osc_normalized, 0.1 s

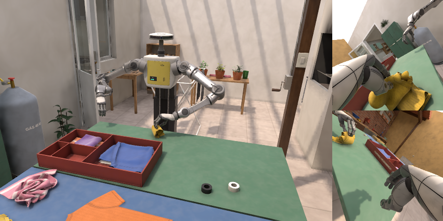R 538 -329 902, 22 14 -97, 82 52 26, 40, tips 14 23 134, 25 79 135, 7 79 136, -11 79 131. L 574 151 878, 27 -49 -83, -40 73 -56, 5, tips 17 -40 134, 23 -63 137, 6 -61 136, -11 -56 132. Base. Camera 2098 689 1595, -90 -28 -34, -30 95 2

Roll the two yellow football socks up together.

[0.000, 0.000, 0.000, 0.000, 0.000, 0.000, 0.23, 0.000, 0.000, 0.000, 0.000, 0.000, 0.000, 0.000, 0.000, 0.000, 0.000, 0.000, 0.000, -0.007, 0.015, 0.000, -0.050, -0.034, 0.009, 1.00, 0.000, 0.000, 0.000, 0.000, 0.000, 0.000, 0.000, 0.000, 0.000, 0.000, 0.000, 0.000, 0.000, 0.000, 0.000]
